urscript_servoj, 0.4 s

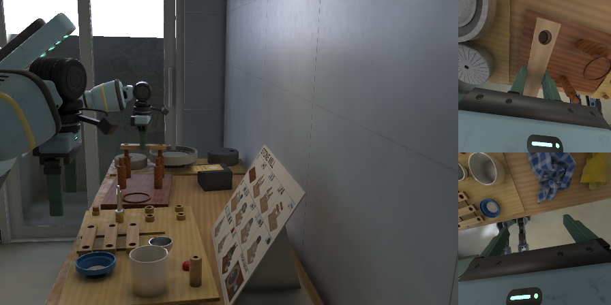R joints 142 67 -76 122 -63 114 -119, 372 -317 1078, -1 -1 -100, 1 -100 1, 110. L joints 135 81 -95 79 91 -100 -5, 450 618 949, -1 -1 -100, -5 -100 1, 31. Torso joints 356. Base. Camera 562 -1108 1358, 12 96 -24, 99 -12 3
servoj([2.4781, 1.1646, -1.3228, 2.1212, -1.1017, 1.9883, -2.0746]) # right
rq_move(0) # right
servoj([2.3552, 1.4194, -1.6502, 1.3759, 1.5854, -1.7510, -0.0887]) # left
rq_move(183) # left
set_torso([0.356])
set_base([0.000, 0.000, 0.0000])

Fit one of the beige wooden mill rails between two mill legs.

servoj([2.3330, 1.4258, -1.6550, 1.3811, 1.5896, -1.7233, -0.0893]) # left
rq_move(255) # left
